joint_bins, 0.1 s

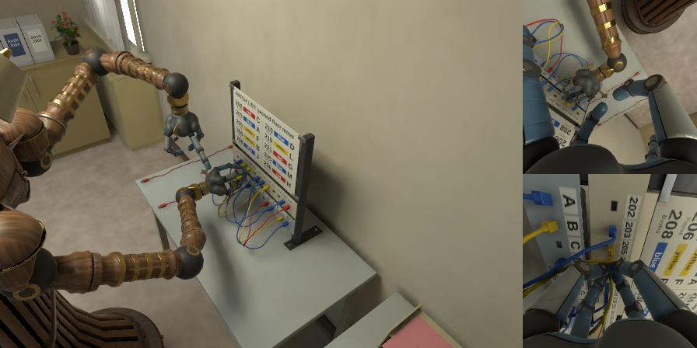R joints -1 58 -93 77 143 75 -38, 836 240 984, 99 12 6, 3 -65 76, 1, tips 0 -8 177, 10 0 178, 2 12 178, -13 -2 178. L joints 53 110 -79 114 112 -91 81, 589 204 1197, 0 0 -100, -95 -30 1, 21, tips 0 21 162, 146 0 157, 0 -20 162, -146 0 158. Torso joints 322. Base. Camera 374 -921 2049, 33 68 -65, 91 -42 2

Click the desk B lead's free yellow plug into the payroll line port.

128 128 128 128 128 128 128 0 128 127 130 130 128 130 128 130 130 126 128 130 128 128 128 128 128 128 128 28 128 128 128 128 128 128 128 128 128 128 128 128 128 128 128 128
